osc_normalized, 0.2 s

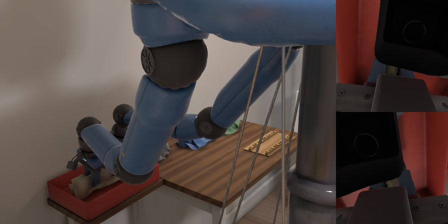R 660 -37 52, 26 12 -96, 96 4 27, 24. L 656 55 53, 28 -12 -95, -96 -5 -27, 24. Base. Camera -393 705 702, 67 -66 -33, -71 -70 -5

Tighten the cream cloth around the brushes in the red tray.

[-0.044, 0.002, -0.020, -0.001, 0.013, -0.002, 0.55, -0.040, 0.000, -0.022, -0.001, 0.013, -0.004, 0.55, 0.000, 0.000, 0.000]
